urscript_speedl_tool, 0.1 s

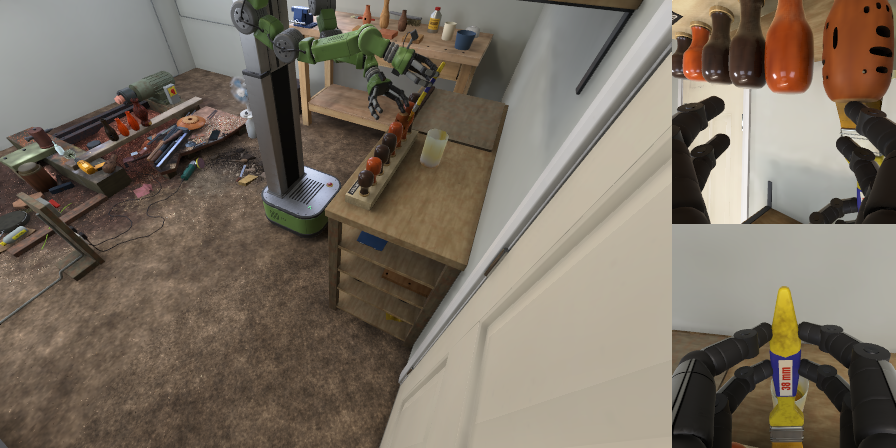R 338 381 1018, 89 34 -31, -33 -2 -95, 17, tips 19 -15 146, 18 18 146, -18 18 146, -18 -16 146. L 217 502 1020, 39 44 -81, 90 0 44, 100, tips 18 58 147, 18 -58 147, -18 -58 147, -18 58 147. Base. Camera 1514, 1 75 66, 100 -1 0

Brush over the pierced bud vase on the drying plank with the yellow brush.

speedl(in_tool([0.001, -0.034, -0.002, -0.01, 0.00, -0.04]), a=5) # right
rq_move(250) # right
set_thumb([0.000, 0.000, 0.000]) # right
set_index([0.000, 0.000, 0.000]) # right
set_middle([0.000, 0.000, 0.000]) # right
set_ring([0.000, 0.000, 0.000]) # right
speedl(in_tool([0.000, 0.000, 0.000, 0.00, 0.00, 0.00]), a=5) # left
rq_move(53) # left
set_thumb([0.000, 0.000, 0.000]) # left
set_index([0.000, 0.000, 0.000]) # left
set_middle([0.000, 0.000, 0.000]) # left
set_ring([0.000, 0.000, 0.000]) # left
set_base([0.000, 0.000, 0.00])
